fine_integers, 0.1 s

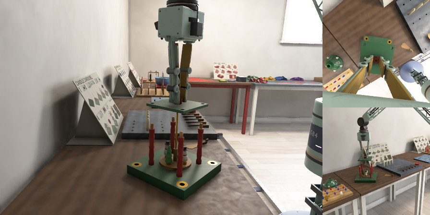R 838 326 258, 0 0 -100, -66 -75 0, 25. Camera 917 1035 381, -4 -97 -22, -100 3 3
83777,32640,25780,29377,-11099,57,2529

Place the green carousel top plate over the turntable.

83770,32643,25526,29358,-11164,123,1692
